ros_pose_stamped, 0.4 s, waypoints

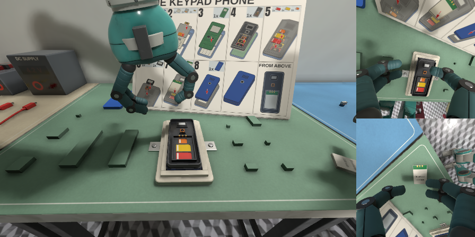R 409 -213 45, 9 2 -100, -95 30 -8, 36, tips 0 -28 129, 12 26 130, -12 26 130. L 396 120 68, 20 -6 -98, 44 -89 14, 52, tips 0 36 132, 12 -34 133, -12 -34 133. Base. Head 17 34. Camera 192 25 188, 79 24 -56, 29 -96 0
right_pose: {position: {x: 0.4087, y: -0.2128, z: 0.0450}, orientation: {x: -0.592, y: 0.804, z: -0.021, w: 0.043}}
right_gripper: {position: 0.0364}
right_thumb: {thumb_x: 0.0000, thumb_y: -0.0275, thumb_z: 0.1290}
right_index: {index_x: 0.0115, index_y: 0.0260, index_z: 0.1304}
right_middle: {middle_x: -0.0115, middle_y: 0.0261, middle_z: 0.1303}
left_pose: {position: {x: 0.3962, y: 0.1205, z: 0.0682}, orientation: {x: 0.967, y: 0.230, z: 0.094, w: 0.052}}
left_gripper: {position: 0.0522}
left_thumb: {thumb_x: 0.0000, thumb_y: 0.0356, thumb_z: 0.1321}
left_index: {index_x: 0.0115, index_y: -0.0336, index_z: 0.1333}
left_middle: {middle_x: -0.0115, middle_y: -0.0337, middle_z: 0.1331}
base: {forward: 0.0000, left: 0.0000, turn_left: 0.000}
head: {pan: 0.291, tilt: 0.599}

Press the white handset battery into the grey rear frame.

right_pose: {position: {x: 0.3986, y: -0.2188, z: 0.0302}, orientation: {x: -0.592, y: 0.806, z: 0.004, w: 0.002}}
right_gripper: {position: 0.0366}
right_thumb: {thumb_x: 0.0000, thumb_y: -0.0276, thumb_z: 0.1291}
right_index: {index_x: 0.0115, index_y: 0.0261, index_z: 0.1303}
right_middle: {middle_x: -0.0115, middle_y: 0.0259, middle_z: 0.1302}
left_pose: {position: {x: 0.3887, y: 0.2075, z: 0.0917}, orientation: {x: 0.974, y: 0.185, z: 0.126, w: 0.032}}
left_gripper: {position: 0.0525}
left_thumb: {thumb_x: 0.0000, thumb_y: 0.0357, thumb_z: 0.1320}
left_index: {index_x: 0.0115, index_y: -0.0342, index_z: 0.1333}
left_middle: {middle_x: -0.0115, middle_y: -0.0342, middle_z: 0.1332}
base: {forward: 0.0000, left: -0.0001, turn_left: 0.000}
